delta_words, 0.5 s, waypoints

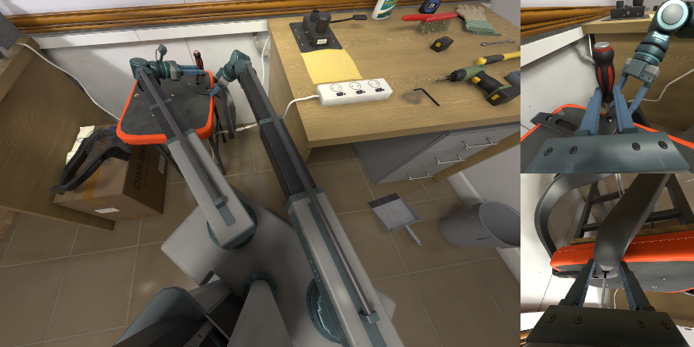R -232 619 785, -64 74 21, -27 4 -96, 47. L -273 518 794, 82 31 47, 50 -1 -87, 20. Camera 1211, 0 89 45, 100 0 0

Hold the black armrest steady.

R right 1 away 1 cw 1 close 9 L right 5 down 2 near 2 ccw 55 close 20
